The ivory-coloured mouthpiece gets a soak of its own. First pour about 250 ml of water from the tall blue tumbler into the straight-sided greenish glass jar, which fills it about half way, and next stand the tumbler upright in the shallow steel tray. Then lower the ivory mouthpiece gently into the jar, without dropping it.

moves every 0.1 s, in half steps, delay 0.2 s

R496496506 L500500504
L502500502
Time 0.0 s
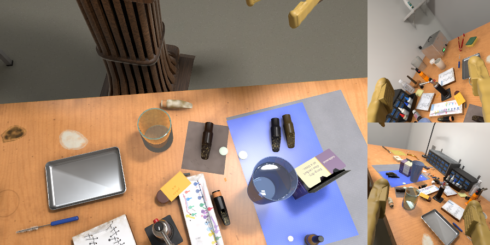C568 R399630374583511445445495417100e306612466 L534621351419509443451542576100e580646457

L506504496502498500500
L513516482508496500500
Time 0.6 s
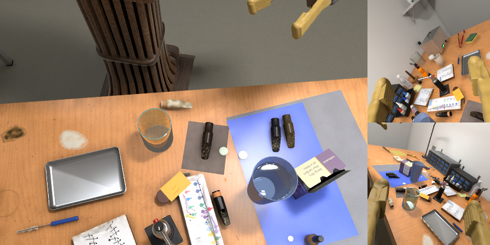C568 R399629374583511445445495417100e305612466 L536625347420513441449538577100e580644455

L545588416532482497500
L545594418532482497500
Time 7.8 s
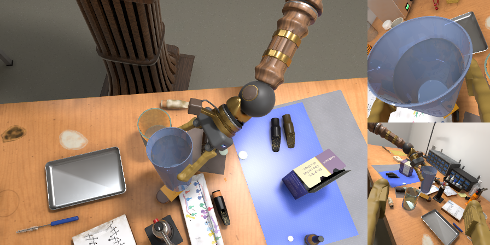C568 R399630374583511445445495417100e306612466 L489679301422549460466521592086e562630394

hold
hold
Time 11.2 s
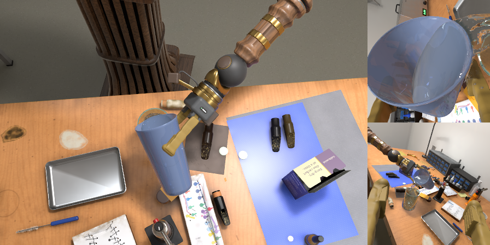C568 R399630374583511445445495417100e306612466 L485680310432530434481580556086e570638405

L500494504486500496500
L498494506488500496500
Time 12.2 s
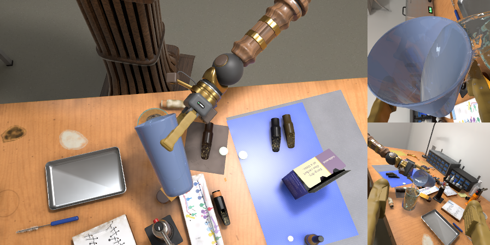C568 R399630374583511445445495417100e306612466 L485680310433523429486589543086e570644407

L498494506490500498500
hold
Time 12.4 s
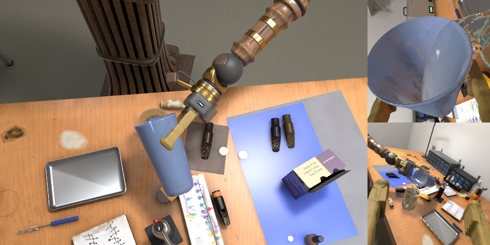C568 R399630374583511445445495417100e306612466 L485679310434522429487591540086e570645408

hold
L500496502504500502500
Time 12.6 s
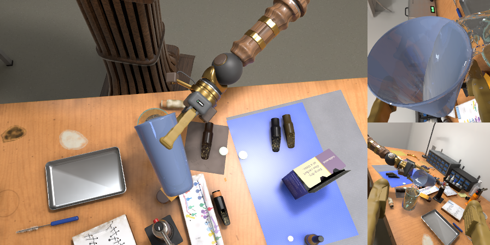C568 R399630374583511445445495417100e306612466 L484679310434520428487591538086e570646408

L502496502510500504500
L502496500520500507500
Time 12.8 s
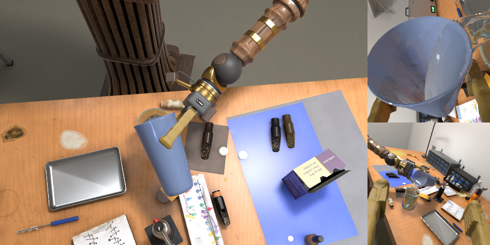C568 R399630374583511445445495417100e306612466 L484679310434520428487592538086e570647408

L502496502528500511500
L502494500534500513500
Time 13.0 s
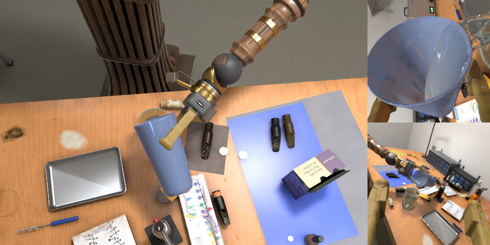C568 R399630374583511445445495417100e306612466 L484680310433522429486590542086e570646408

L504492496537500515500
L506488490537500515500
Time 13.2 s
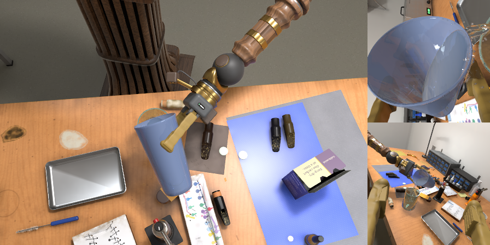C568 R399630374583511445445495417100e306612466 L484680310432527432483585550086e570643407

L508486486539500515500
L509484480538500513500
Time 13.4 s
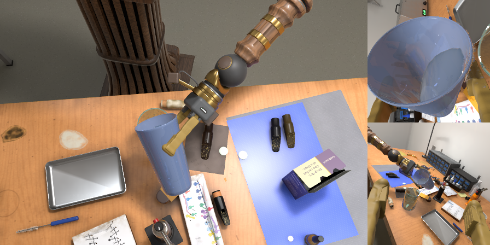C568 R399630374583511445445495417100e306612466 L485680309431532435479577560086e570638405

L509484478538498513500
L511484476538498513500
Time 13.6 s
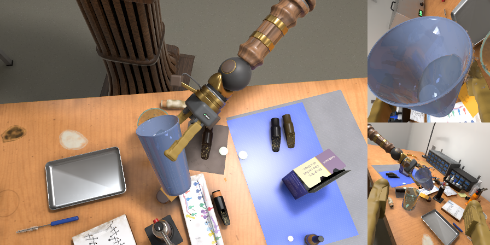C568 R399630374583511445445495417100e306612466 L485680308429537440476568570086e569635403

L511486478537498515500
L509488482532500513500e458502445
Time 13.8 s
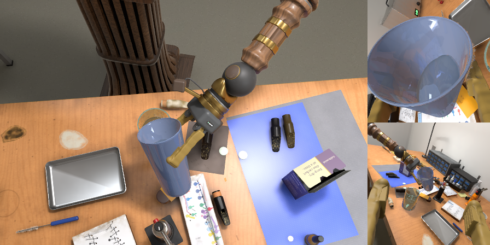C568 R399630374583511445445495417100e306612466 L486679305428541445474558577086e567631400

L508488486528498511500
L506490492520498507500
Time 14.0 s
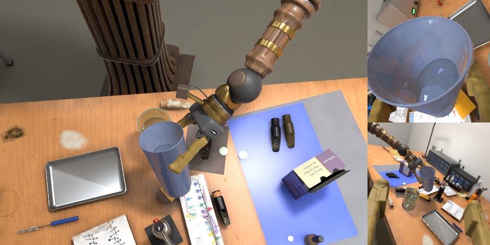C568 R399630374583511445445495417100e306612466 L487678303426545449471547583086e565629398

L504492498512498506500
L502494502
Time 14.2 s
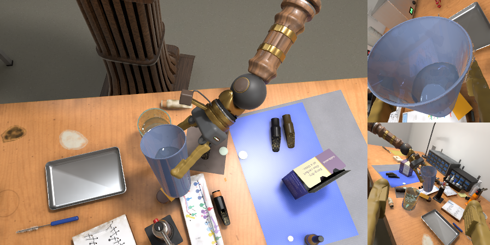C568 R399630374583511445445495417100e305612466 L488678301425547453470538587086e564629396

hold
hold
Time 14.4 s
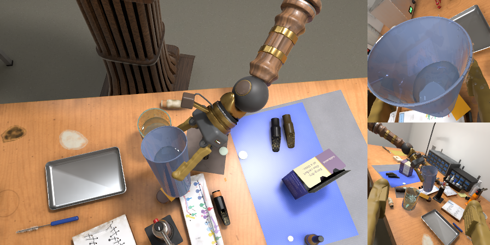C568 R399630374583511445445495417100e305612466 L488678301424547455469535588086e563629395

hold
hold
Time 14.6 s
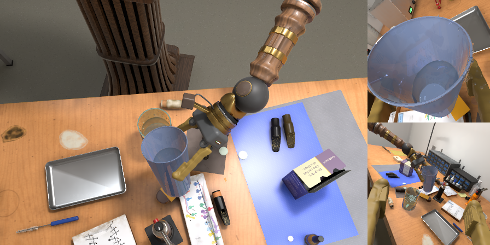C568 R399630374583511445445495417100e305612466 L488678301424547455469534589086e563629395

L502494506500502500500
hold
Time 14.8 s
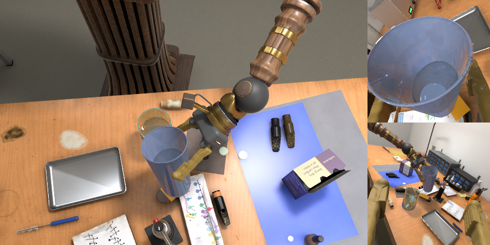C568 R399630374583511445445495417100e305612466 L488678301424547455469534588086e563629395

hold
L498496504500500500500
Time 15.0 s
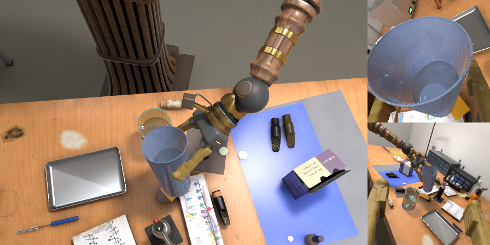C568 R399630374583511445445495417100e305612466 L488678301424547455469534589086e563629395

L492496504502500500500
L476496505508502502500
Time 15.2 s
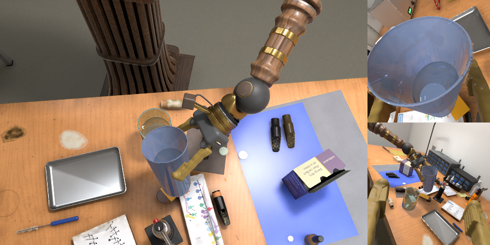C568 R399630374583511445445495417100e305612466 L488678301424547456469534589086e562629395

L454496505516506503500
L428496506524510507500
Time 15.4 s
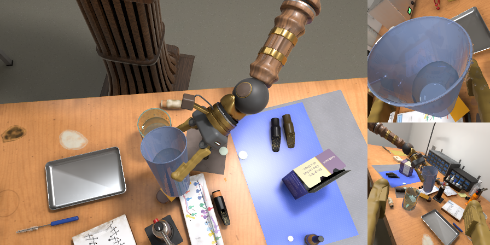C568 R399630374583511445445495417100e305612466 L487678300423547456469533589086e562629394

L408496505530512509500
L394496505532514509500
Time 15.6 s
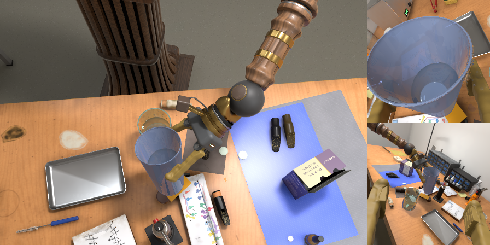C568 R399630374583511445445495417100e305612466 L483678301422548461471527592086e560628392

L390498506532514509500
L388500508526514507500e387520420
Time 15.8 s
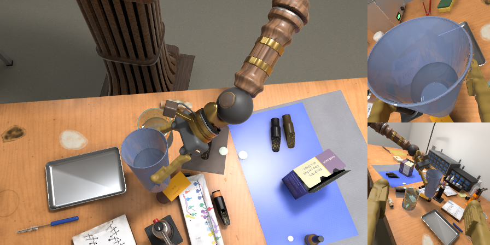C568 R399630374583511445445495417100e305612466 L475678301419550469474518595086e555627388

L388502508520514505500e386528428
L388504508512514504500e384534434
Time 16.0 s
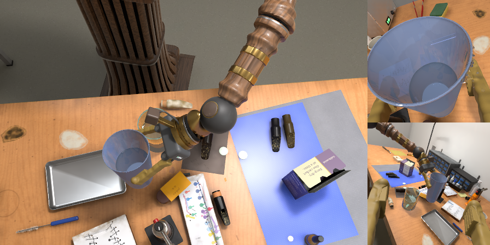C568 R399630374583511445445495417100e305612466 L465678301417550477478507597086e549626382

L388508506506514500500
L394512505500514500500
